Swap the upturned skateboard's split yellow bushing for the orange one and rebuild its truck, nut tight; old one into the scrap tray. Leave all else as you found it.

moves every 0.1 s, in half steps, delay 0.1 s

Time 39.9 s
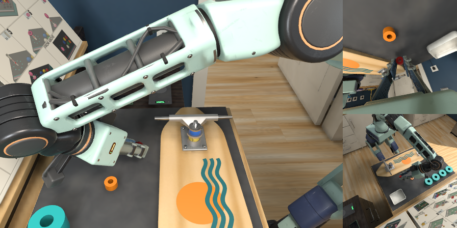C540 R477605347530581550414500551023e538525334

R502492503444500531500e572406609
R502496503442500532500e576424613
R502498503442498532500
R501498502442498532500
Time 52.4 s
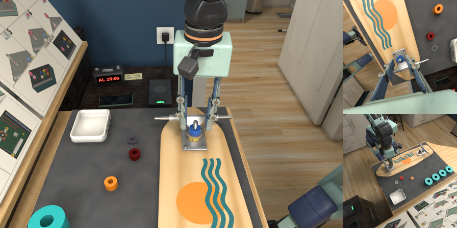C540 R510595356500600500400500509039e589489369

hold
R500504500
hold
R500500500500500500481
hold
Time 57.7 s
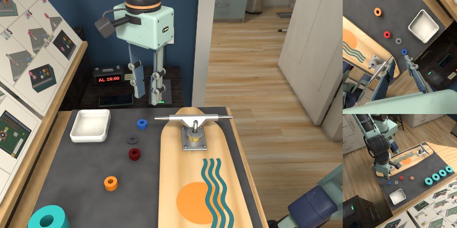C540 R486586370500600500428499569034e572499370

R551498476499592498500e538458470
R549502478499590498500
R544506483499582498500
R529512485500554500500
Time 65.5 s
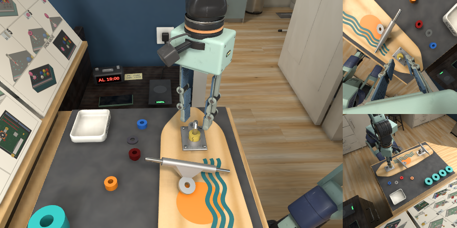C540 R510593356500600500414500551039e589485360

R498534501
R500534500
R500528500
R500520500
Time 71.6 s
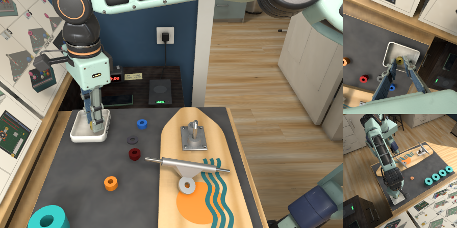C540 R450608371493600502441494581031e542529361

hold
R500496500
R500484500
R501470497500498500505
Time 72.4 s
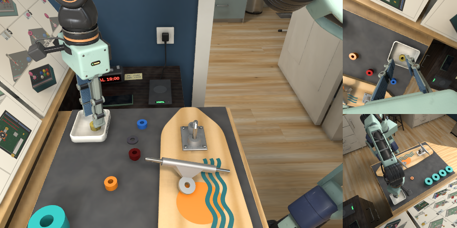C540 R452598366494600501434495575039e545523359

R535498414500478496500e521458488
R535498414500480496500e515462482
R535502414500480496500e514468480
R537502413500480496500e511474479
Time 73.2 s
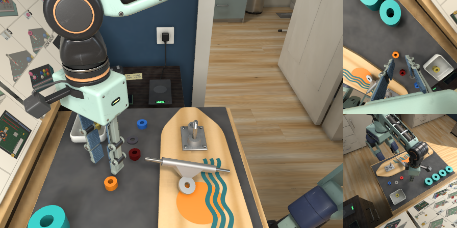C540 R466599332499600501415499552039e550511352

R502518499
hold
R500500500
hold
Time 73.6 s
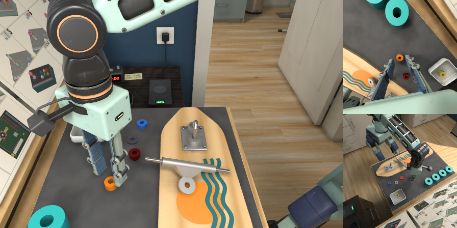C540 R467603330500600500414500552039e549512352

hold
R500508500
R499516498
R499518498
R499518498
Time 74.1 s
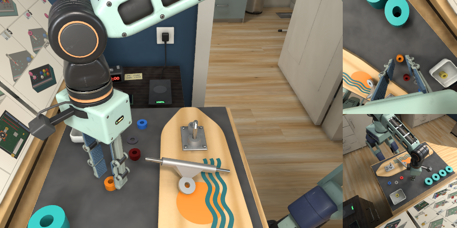C540 R467606330500600500414500552039e549513352

R499518498
R499516498
R499508498500498500500
hold
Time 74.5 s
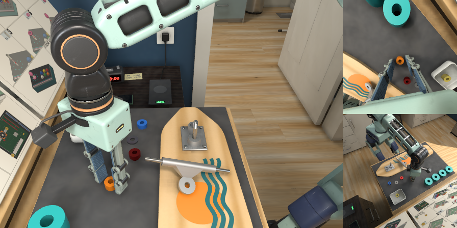C540 R467609329500600500414500551039e548514352

hold
R500500500500500500481
hold
hold
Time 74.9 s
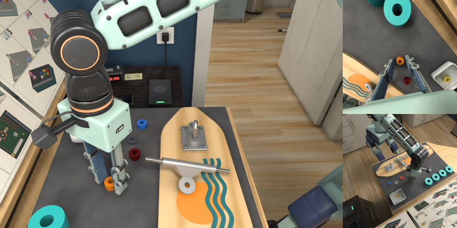C540 R466609329500600500414500551028e548514352

hold
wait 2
R498500501500500500495
hold
hold
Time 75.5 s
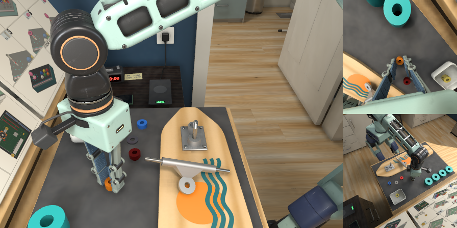C540 R466609330500600500414500551024e548514352

hold
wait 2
R502482499
R502458499
R501432502
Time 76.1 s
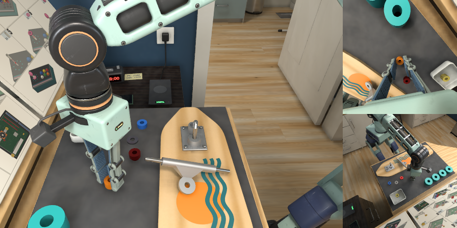C540 R466604329500600500414500551024e549513352

R505418504
R523416514
R543428526e547454521
R562454538
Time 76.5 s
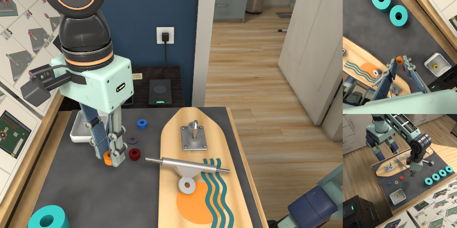C540 R471587332499600500414499551024e556504353

R575480548
R583494553
R582498551
R584500550
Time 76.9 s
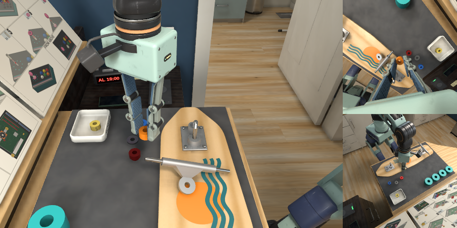C540 R489584343499600500414499551024e573492358

R585500552
R578500549
R571502544e558474500
R549512531
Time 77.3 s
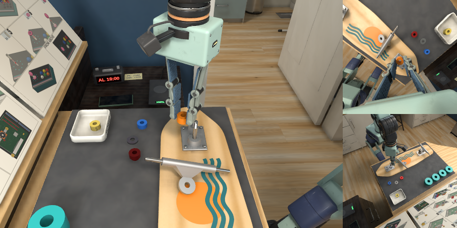C540 R506585354499600500414499551024e589484358

R524518516
R508516505
hold
hold
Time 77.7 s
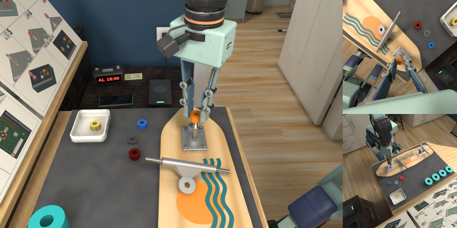C540 R509588356500600500414500551024e590484358

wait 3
R500502500
R500506500
R500510500
R500512500
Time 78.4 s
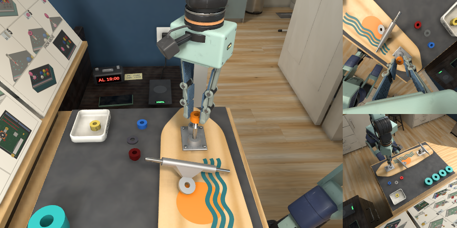C540 R509588356500600500414500551024e590484358

R500512500
R500510500
R500510500
R500512500
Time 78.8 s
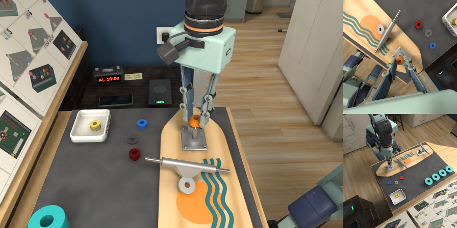C540 R509591356500600500414500551024e589484359

R500512500
R500510500
R500510500
R500510500
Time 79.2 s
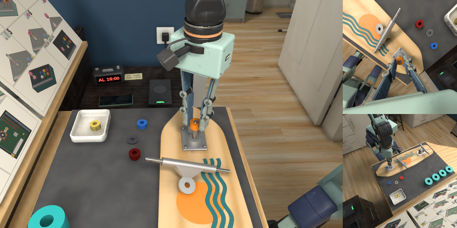C540 R509593356500600500414500551024e588485360

R500510500
R500510500
R500512500
R500512500
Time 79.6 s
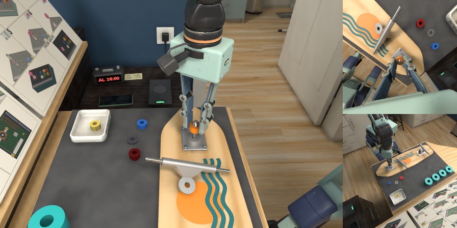C540 R509596356500600500414500551024e587486360

R500510500
R500510500
R500512500
R500512500
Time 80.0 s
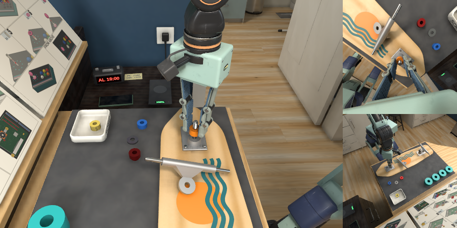C540 R509598356500600500414500551024e586486361

R500510500
R500510500
R500510500
R500508500
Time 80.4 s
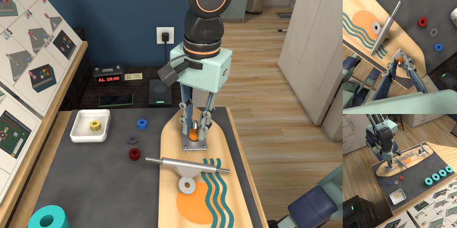C540 R509600356500600500414500551024e585487361

hold
hold
R501500502500500500512
hold
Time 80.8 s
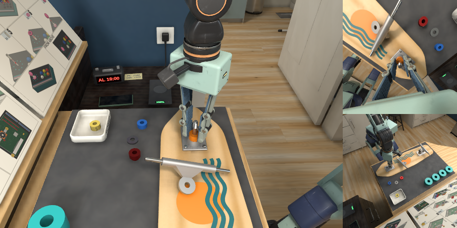C540 R509601356500600500414500551024e585487361

R500500500
hold
R498498501
R500480500
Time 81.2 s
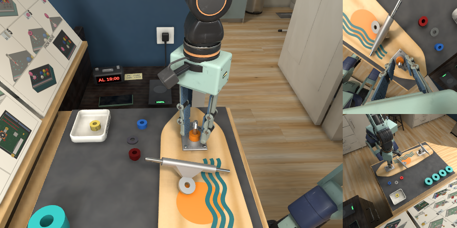C540 R509601356500600500414500551036e585487362

R500460500
R500444500
R499440498500502500500
R495450484501516506500
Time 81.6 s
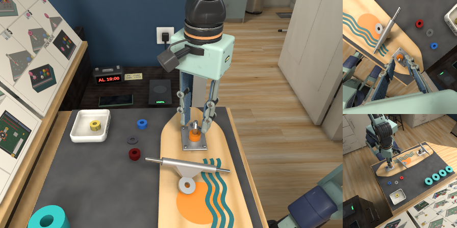C540 R509590356500600500414500552036e589484358

R489462469504530514500
R487482454505542520500
R483496445505552525500
R482502443506556526500
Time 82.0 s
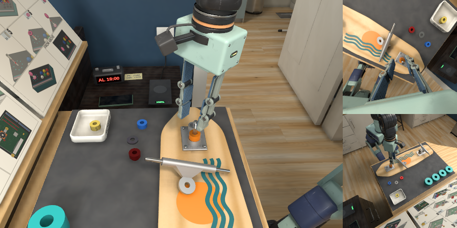C540 R507585348489599505431489571036e594480350

R482502443506558526500
R481500444506558526500
R481502444506558526500
R483506452506556526500
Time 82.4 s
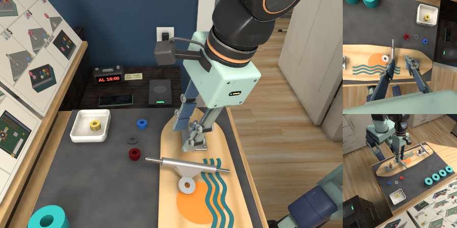C540 R502586334473594521476473593036e596477337

R484512461505550525500
R485520479502530515500e464510498
R485528495500512504500e466512509
R490520503e479508508
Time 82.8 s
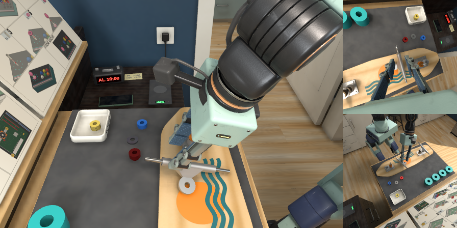C540 R499590329468590531503469595036e589479335

hold
hold
hold
hold
R498508501
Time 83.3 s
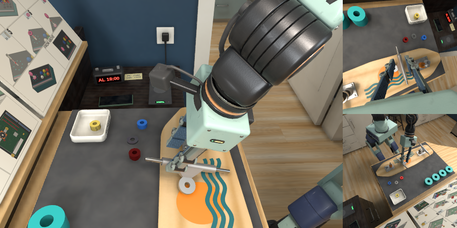C540 R498591329468590530503469595036e589480336

R495514503
R494518506
R494516506
R494518506
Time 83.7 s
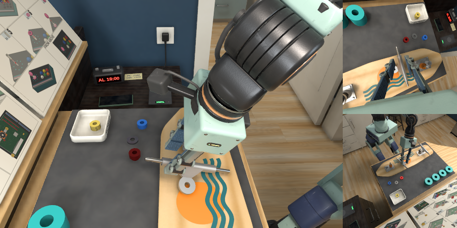C540 R497593330468590530502469595036e587480336

R494516506
R494514506
R495514503
R497508502
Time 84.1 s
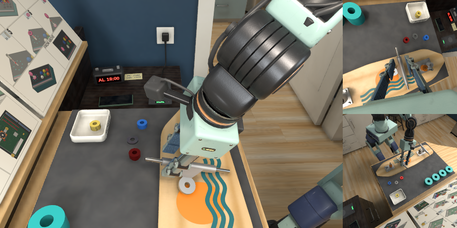C540 R496597331469590530503469595036e583482337

hold
hold
R500500500501498502464
hold
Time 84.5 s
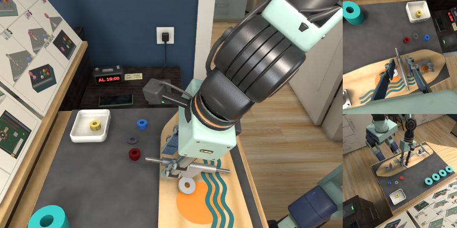C540 R496598332468590530502469595036e583482337

R500502500500500500500
hold
hold
hold
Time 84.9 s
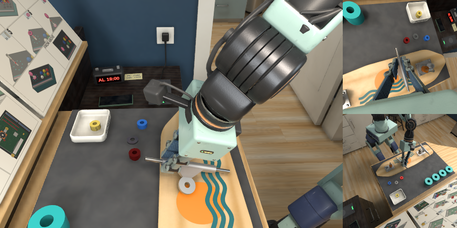C540 R496598332468590530502469595015e583482337

hold
hold
R501480502
R501456506496500498500
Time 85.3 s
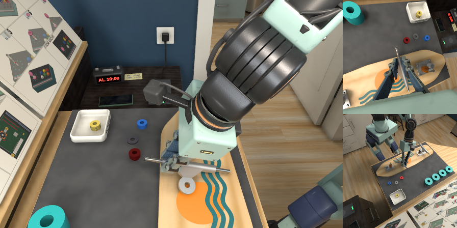C540 R496598332468590530502469595015e584481337

R501432518485500483500
R502420531473500470500
R503436556470500469500e501508556
R503458580475500473500
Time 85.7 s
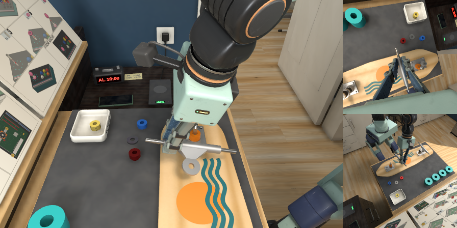C540 R496583337481597518499482598015e588481344

R505482595481500479500
R504496597485500483500
R506514592487500487500
R505528574489500490500
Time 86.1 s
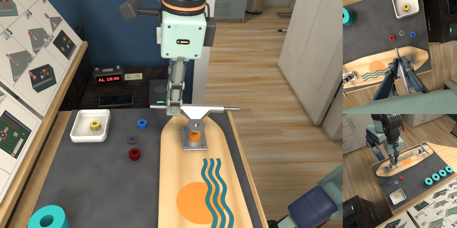C540 R498580357496600504497496600015e584485356

R502532543496500493500
R502530515
R500520500
R502506499500500500500
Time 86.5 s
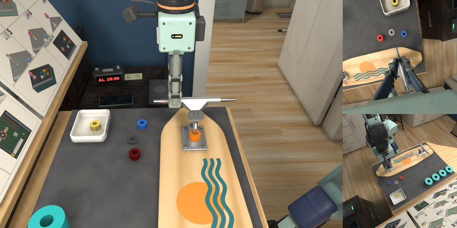C540 R498587365500600500497500600015e581488360

R500500500
hold
hold
hold
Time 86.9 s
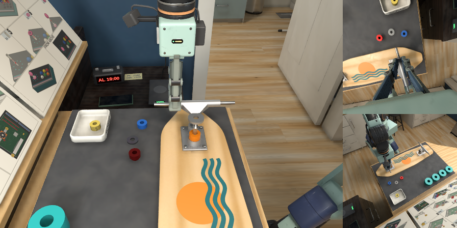C540 R498587365500600500497500600015e581488360

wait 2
R499500498
R499504498
R500508500
R500508500
R500508500
